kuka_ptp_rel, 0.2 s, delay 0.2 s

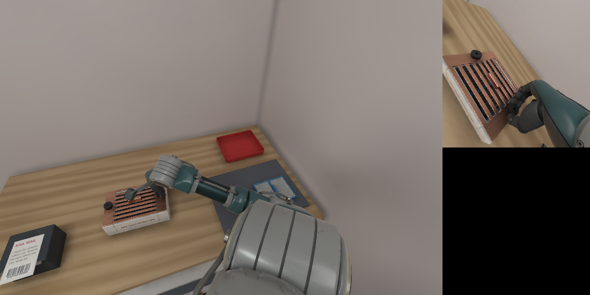R joints -5 37 5 115 18 -78 34, 459 -355 82, -2 -1 -100, 91 -41 -1, 19, tips 16 29 124, 24 64 125, 7 62 125, -10 40 63, -21 39 57. Torso joints 748. Base. Head -64 44. Camera 87 -79 693, 31 -65 -69, -90 -43 0

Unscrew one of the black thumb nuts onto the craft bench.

PTP_REL {A1 1.48, A2 6.78, A3 -2.59, A4 -6.16, A5 21.22, A6 4.85, A7 -26.32}
GRIP(3.5)
SET_ring({ring_x 0.1, ring_y 1.0, ring_z -2.5})
SET_little({little_x -0.6, little_y -0.1, little_z -1.5})
SET_torso({t1 -1.3})
